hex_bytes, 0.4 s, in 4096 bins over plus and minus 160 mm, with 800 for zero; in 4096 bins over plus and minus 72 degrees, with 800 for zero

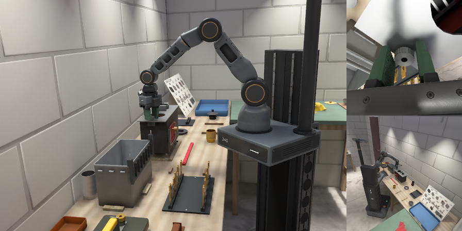R -118 365 1365, -1 100 0, 73 0 68, 33. Base. Camera 594, -1 26 97, 100 4 0

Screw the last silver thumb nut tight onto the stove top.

8008008008008007AFD4A800800800
